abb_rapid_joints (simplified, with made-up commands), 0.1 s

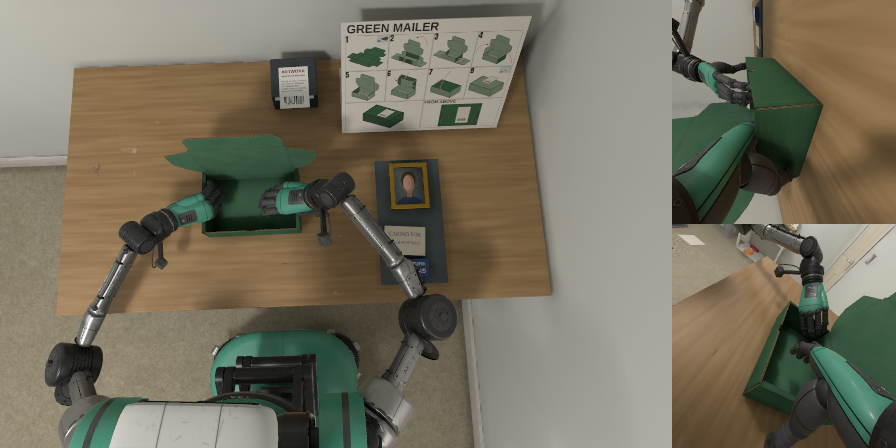R joints 73 40 -55 89 93 -78 -45, 549 -102 860, 0 0 -100, 10 100 0, 96, tips 15 -31 111, 21 123 113, 4 124 114, -13 123 111, -28 115 94. L joints 41 40 -31 105 64 -50 -77, 612 125 832, 74 -3 -67, 3 100 -1, 8, tips 15 -39 124, 21 -62 124, 4 -62 125, -13 -62 122, -27 -63 109. Torso joints 177. Base. Camera 324 -196 1928, 18 -1 -98, -3 -100 0
T_ROB_R: MoveAbsJ [73.4,39.8,-55.0,88.8,93.1,-77.6,-44.5], v10, fine, tool0;
T_ROB_R: g_MoveTo 96.0;
T_ROB_R: Set_thumb [15.4,-30.9,111.5];
T_ROB_R: Set_index [21.2,123.2,113.3];
T_ROB_R: Set_middle [4.1,124.2,114.0];
T_ROB_R: Set_ring [-12.5,123.4,110.9];
T_ROB_R: Set_little [-28.1,115.1,94.1];
T_ROB_L: MoveAbsJ [41.1,40.1,-30.9,104.7,64.1,-50.5,-76.8], v10, fine, tool0;
T_ROB_L: g_MoveTo 7.8;
T_ROB_L: Set_thumb [15.2,-39.2,123.7];
T_ROB_L: Set_index [20.9,-62.1,123.8];
T_ROB_L: Set_middle [3.9,-61.8,124.6];
T_ROB_L: Set_ring [-12.6,-61.9,121.9];
T_ROB_L: Set_little [-26.9,-62.7,109.0];
Set_torso [176.6];
Set_base [0.0,0.0,0.0];

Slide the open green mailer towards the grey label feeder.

T_ROB_R: MoveAbsJ [75.8,41.6,-52.6,90.4,95.3,-81.4,-43.4], v300, fine, tool0;
T_ROB_R: Set_thumb [15.4,-21.4,117.9];
T_ROB_R: Set_index [21.2,113.6,120.1];
T_ROB_R: Set_middle [4.1,116.1,119.8];
T_ROB_R: Set_ring [-12.6,116.4,116.0];
T_ROB_R: Set_little [-28.1,113.1,95.8];
T_ROB_L: MoveAbsJ [41.7,40.7,-30.4,106.3,64.0,-51.5,-75.6], v80, fine, tool0;
T_ROB_L: g_MoveTo 12.8;
T_ROB_L: Set_thumb [15.2,-34.2,123.8];
T_ROB_L: Set_index [20.9,-66.7,124.3];
T_ROB_L: Set_middle [3.9,-65.8,124.6];
T_ROB_L: Set_ring [-12.6,-66.4,122.0];
T_ROB_L: Set_little [-26.9,-67.2,109.0];
